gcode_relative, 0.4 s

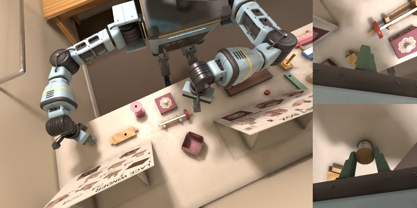R 476 -588 46, 0 1 -100, -70 -72 -1, 38. L 474 -44 132, 0 0 -100, -58 -81 0, 0. Base. Camera 766 -182 798, -45 -4 -89, 21 97 -15

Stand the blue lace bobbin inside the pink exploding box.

T1 G91 G1 X0.5 Y2.3 Z18.6 A-0.3 B-0.3 C0.5 S30.2
T2 G91 G1 X0.0 Y0.0 Z0.0 A0.0 B0.0 C0.0 S0.1
